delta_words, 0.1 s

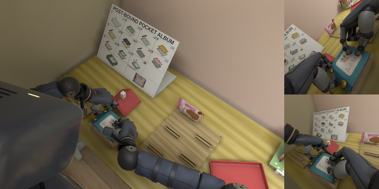R -92 807 435, -59 71 39, 54 -1 84, 8, tips 15 35 124, 23 58 126, 6 58 126, -10 40 66, -21 39 60. L -135 828 524, 0 100 0, -93 0 -37, 13, tips 18 -27 106, 17 -66 107, 7 -44 72, -10 -40 62, -21 -40 57. Base. Camera 896, 2 80 60, 100 -2 0

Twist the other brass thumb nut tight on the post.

R down 5 near 1 tipnear 1 open 1t500500500i500500499m501502501r500500500l500500500 L right 0 ccw 1t500500500i500500500m500501502r500500502l500500501 B500500500
